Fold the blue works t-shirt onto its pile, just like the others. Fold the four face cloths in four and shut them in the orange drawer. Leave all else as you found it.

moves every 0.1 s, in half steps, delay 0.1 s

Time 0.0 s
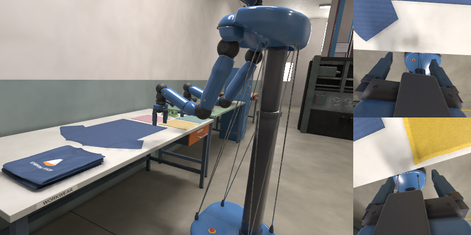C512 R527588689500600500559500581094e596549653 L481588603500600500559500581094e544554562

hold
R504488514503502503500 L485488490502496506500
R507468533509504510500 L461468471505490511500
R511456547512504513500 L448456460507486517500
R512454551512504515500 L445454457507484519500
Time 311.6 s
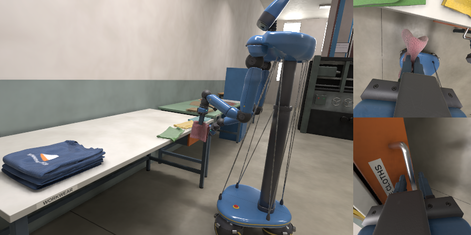C512 R573647747439572533563569466032e678567711 L556598665491599505547500588009e623567620

R500500500500500500468
hold
hold
hold
hold
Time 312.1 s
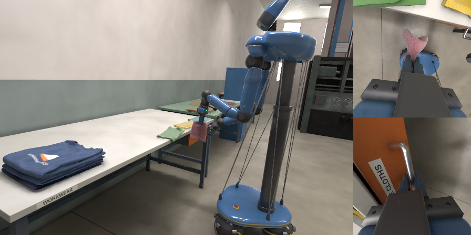C512 R573647747439572533563569466012e678567711 L556598665491599505547500588009e623567620

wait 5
R499498502
hold
hold
R502498501
R506498498
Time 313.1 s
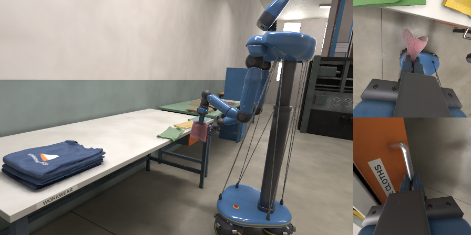C512 R573647747439572533564569466012e678567711 L556598665491599505547500588009e623567620

R513498494500500500500
R522498490
R529498486499500498500
R536500482497500497500
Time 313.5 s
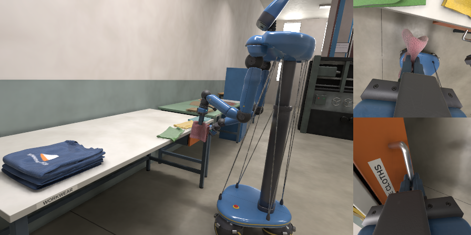C512 R575647746439572533564569466012e680567711 L555598665491599505547500588009e623567620

R542500480496500495500
R546500477
R546500477497500497500
R548500477496500495500
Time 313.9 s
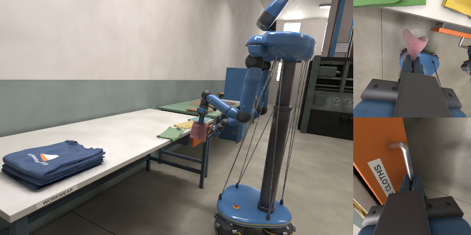C512 R584647742441574532565568465012e687567709 L555598665491599505547500588009e623567620

R548500477496500495500
R548500477496500495500
R548500477496500495500
R548500477496500495500
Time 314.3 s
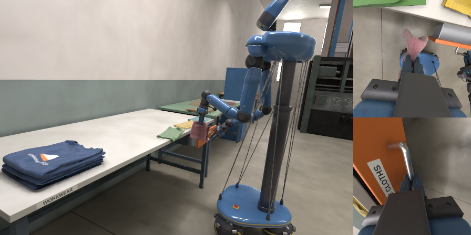C512 R593647737443576531567565464012e696566708 L556598665491599505547500588009e623567620

R548500477496500495500
R548500477496500495500
R544500480496500495500
R539500483
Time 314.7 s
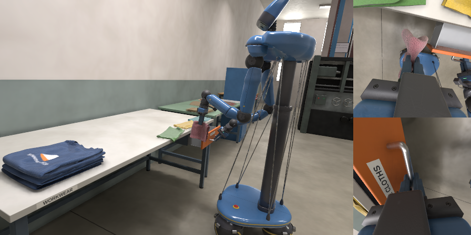C512 R602647732445578530569563463012e704564709 L556598665491599505547500588009e623567620

R533500485499502496500
R528500488
R519500493499500496500
R512500497
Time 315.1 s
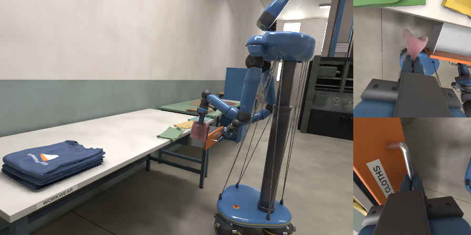C512 R607647729446579529570561463012e709562711 L556598665491599505547500588009e623567620

R510500497
hold
hold
hold
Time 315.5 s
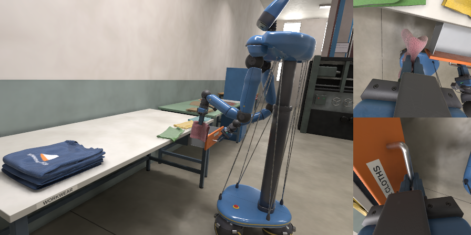C512 R608647728446579529570561463012e710562711 L556598665491599505547500588009e623567620

hold
hold
hold
hold
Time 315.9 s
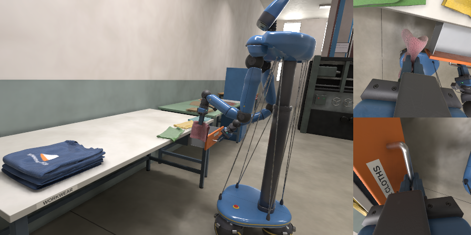C512 R608647728447579529570561463012e710562711 L556598665491599505547500588009e623567620

hold
hold
hold
hold
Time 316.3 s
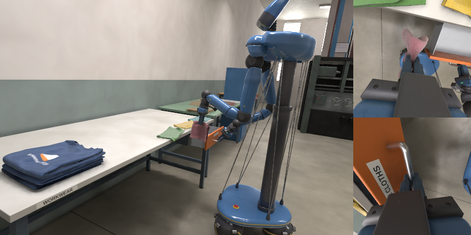C512 R608647728447579529570561463012e710562711 L556598665491599505547500588009e623567620

hold
hold
hold
hold
hold
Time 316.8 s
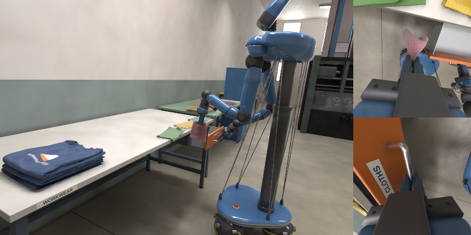C512 R608647728447579529570561463012e710562711 L556598665491599505547500588009e623567620

R510500497
R515500494499500498500
R526500489497500497500
R533500485
R540500481496500495500
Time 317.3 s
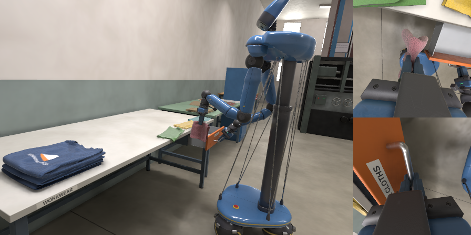C512 R610647727447580529571560462012e711561712 L556598665491599505547500588009e623567620

R544500480
R546502479496500495500
R546502479496500495500
R544502480496500495500
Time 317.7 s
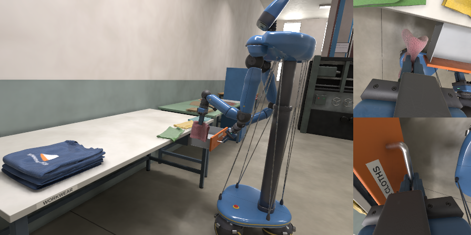C512 R618648723449582527572558462012e717559716 L556598665491599505547500588009e623567620

R539502483496500495500
R530502488
R521502492499502496500
hold
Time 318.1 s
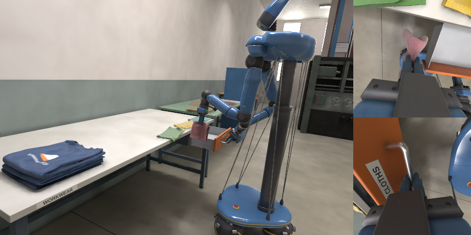C512 R625648719451583526573556461012e720557723 L556598665491599505547500588009e623567620

hold
R506502500
hold
hold
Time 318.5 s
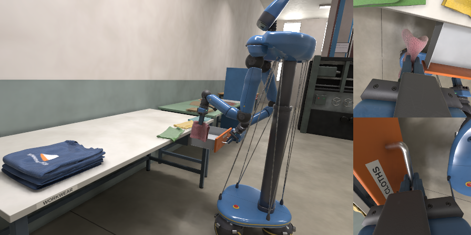C512 R627648718451583526573555461012e720557725 L556598665491599505547500588009e623567620

hold
R504502501499500498520
hold
hold
hold
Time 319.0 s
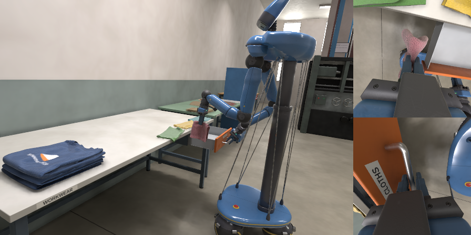C512 R627648718452584526574555461029e720557725 L556598665491599505547500588009e623567620

R500498500
R502496499 L501502502
R505494496 L501504504502502499500
R511490493 L502508506499502498500
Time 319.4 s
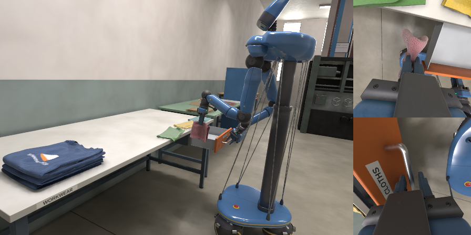C512 R628647718452584526574555461032e720556725 L556598665491599505547500588009e623567620

R516484491 L504510507
R520476490 L506514513498500499500
R520468488 L507520517498500499500
R518460491 L508522521498500499500
